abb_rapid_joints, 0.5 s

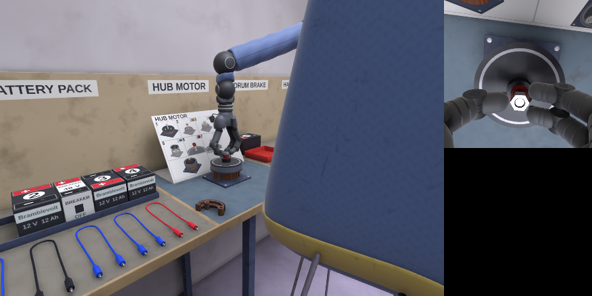R joints 112 61 -126 126 -70 -1 -109, 586 -378 109, 1 0 -100, -17 -99 -1, 20, tips 0 -22 159, 15 21 160, -15 21 160. Torso joints 713. Base. Camera 41 414 386, 56 -79 -25, -82 -58 -2
MoveAbsJ [112.0,60.8,-125.6,125.6,-70.5,-1.2,-108.9], vmax, fine, tool0;
g_MoveTo 20.4;
Set_thumb [0.0,-22.0,158.9];
Set_index [15.2,21.0,159.7];
Set_middle [-15.2,21.0,159.5];
Set_torso [713.1];
Set_base [0.0,0.0,0.0];

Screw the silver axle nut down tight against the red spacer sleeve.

MoveAbsJ [113.3,60.5,-127.3,125.7,-69.6,-0.9,-139.0], vmax, fine, tool0;
g_MoveTo 9.3;
Set_thumb [0.0,-15.8,158.9];
Set_index [15.2,13.7,160.2];
Set_middle [-15.2,14.5,160.0];
